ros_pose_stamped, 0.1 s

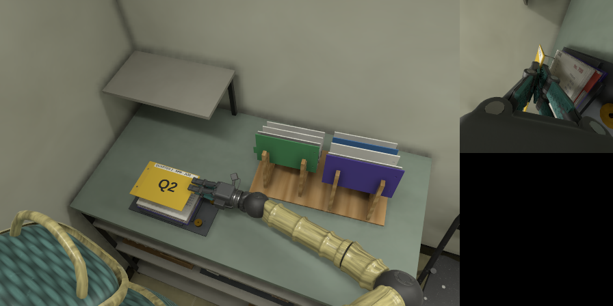R 614 192 113, -2 100 1, 0 1 -100, 2. Base. Camera 91 -293 1213, 51 31 -80, 39 -92 -11
pose: {position: {x: 0.6139, y: 0.1918, z: 0.1128}, orientation: {x: -0.704, y: -0.005, z: 0.007, w: 0.710}}
gripper: {position: 0.0023}
base: {forward: 0.0000, left: 0.0000, turn_left: 0.000}

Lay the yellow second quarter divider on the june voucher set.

pose: {position: {x: 0.6122, y: 0.1948, z: 0.0999}, orientation: {x: -0.702, y: -0.005, z: 0.004, w: 0.712}}
gripper: {position: 0.0000}
